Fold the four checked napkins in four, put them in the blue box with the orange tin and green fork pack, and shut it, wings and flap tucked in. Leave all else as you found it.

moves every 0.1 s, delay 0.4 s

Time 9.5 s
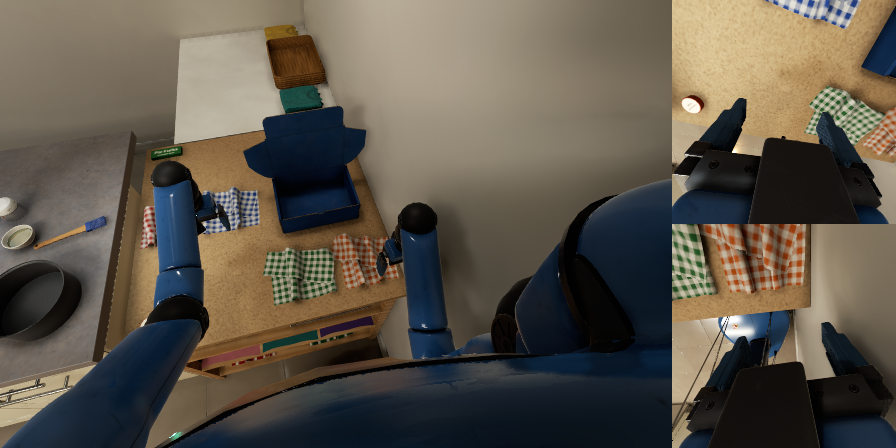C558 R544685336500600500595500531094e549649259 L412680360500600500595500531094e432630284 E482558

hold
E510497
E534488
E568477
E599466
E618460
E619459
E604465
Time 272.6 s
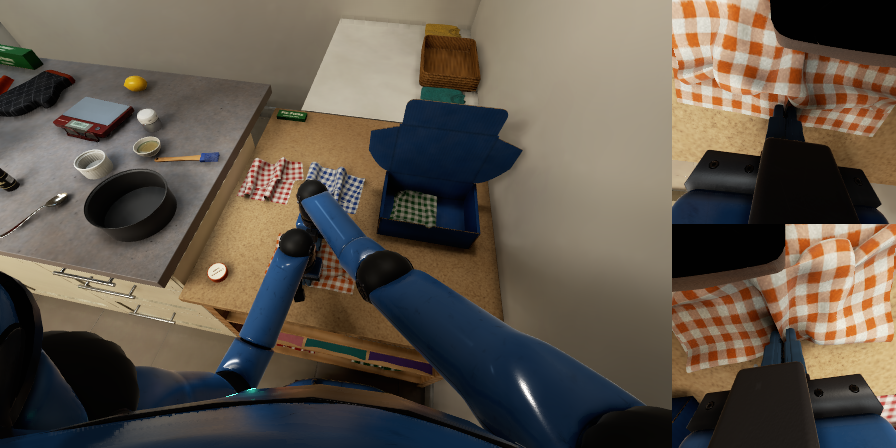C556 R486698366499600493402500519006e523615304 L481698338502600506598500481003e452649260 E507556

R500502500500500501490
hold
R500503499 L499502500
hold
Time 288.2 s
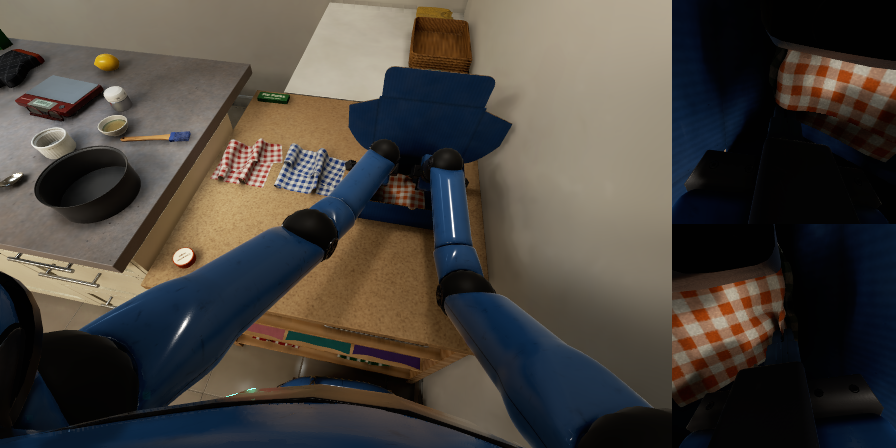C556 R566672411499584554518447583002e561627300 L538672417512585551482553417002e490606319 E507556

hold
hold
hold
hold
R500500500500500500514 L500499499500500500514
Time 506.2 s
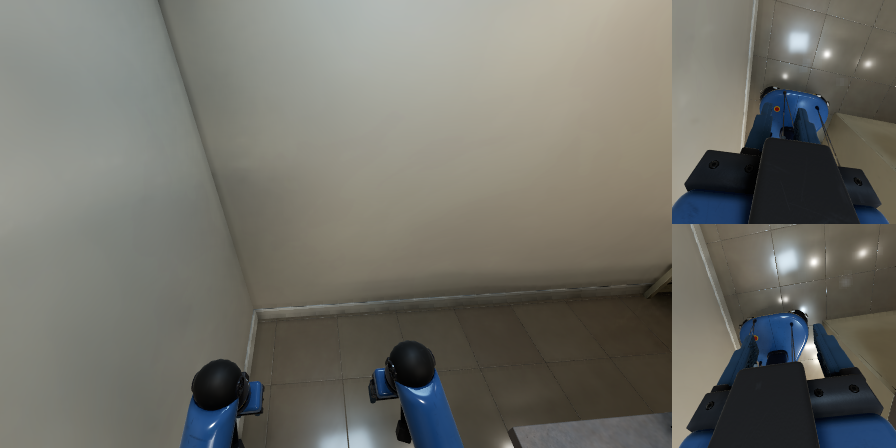C540 R533681318498599516600500510074e556654241 L454681311499599516600500509031e445654231 E494540

B539499500
B538499500
B537499501
B536499501
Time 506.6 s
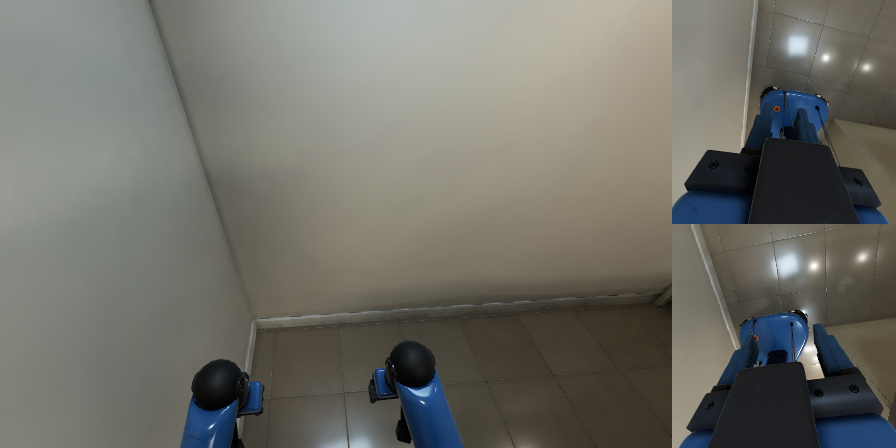C540 R533681318498599516600500510074e557654241 L454681310499599516600500509031e446654230 E494540

B535499500
B534499500
B533500501
B533500501
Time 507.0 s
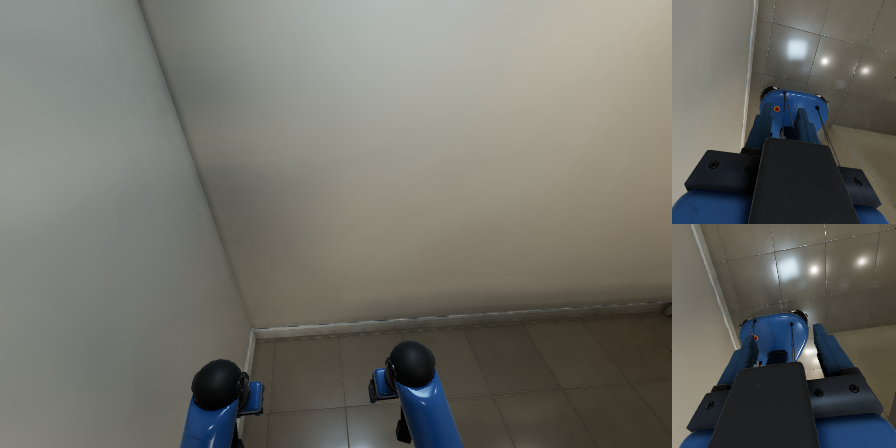C540 R533681318498599516600500510074e557654241 L454681310499599516600500509031e446654230 E494540

B532499500
B531499500
B530499500
B529499500
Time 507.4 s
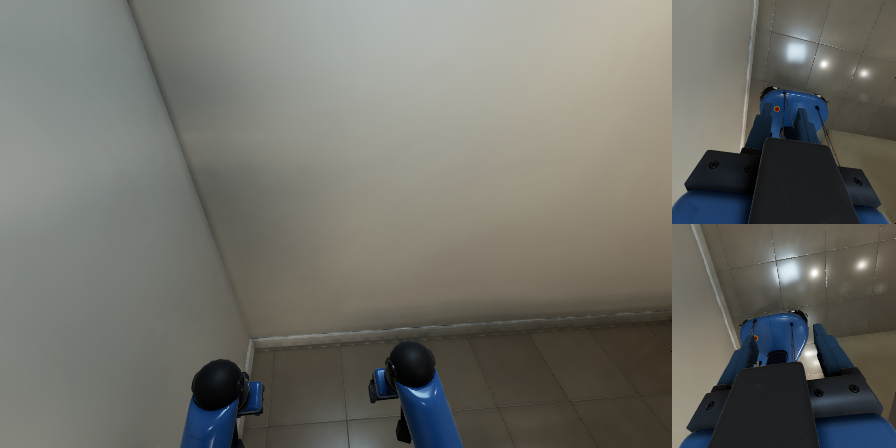C540 R533681318498599516600500510074e556654241 L454681311499599516600500509031e445654230 E494540

B528499501
B527499501
B526499500
B525500500
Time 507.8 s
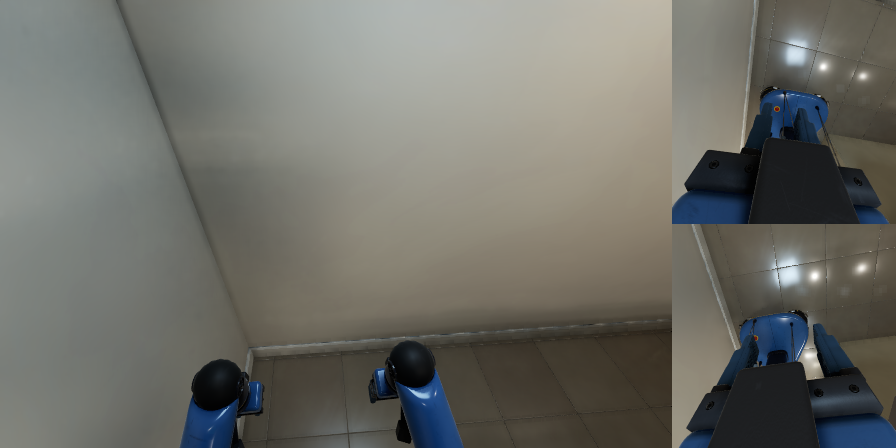C540 R533681318498599516600500510074e557654240 L454681310499599516600500509031e446654230 E494540

B523500500
B522499500
B521499501
B520500501
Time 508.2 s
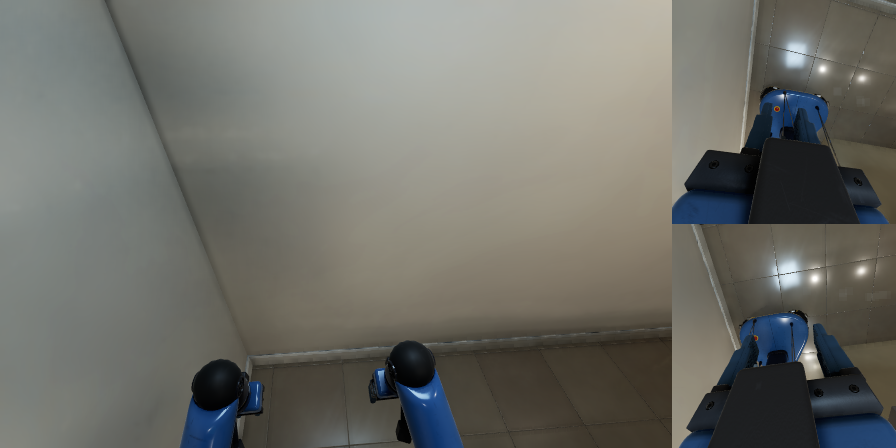C540 R533681318498599516600500510074e557654240 L454681310499599516600500509031e446654229 E494540

B519500500
B518499500
B517499500
B515500500
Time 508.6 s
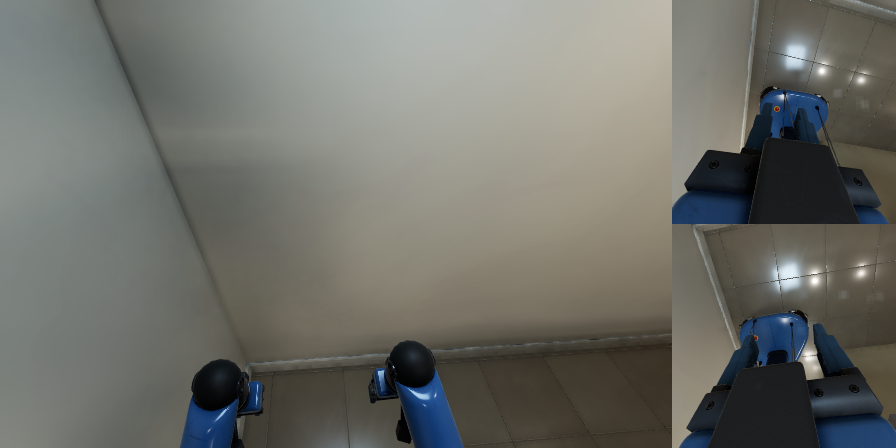C540 R533681318498599516600500510074e557654240 L454681310499599516600500509031e446654229 E494540

B514500500
B513500500
B512500500
B510500500
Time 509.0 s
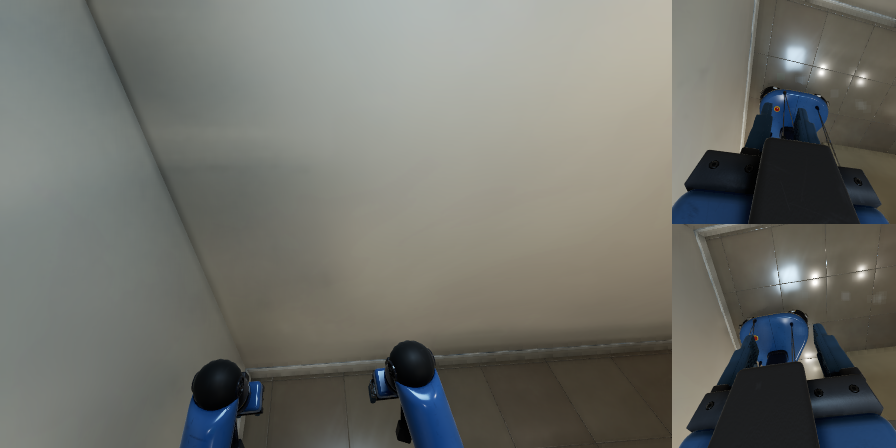C540 R533681318498599516600500510074e557654240 L454681310499599516600500509031e446654229 E494540

B508499500
B507499500
B506500500
B505500500
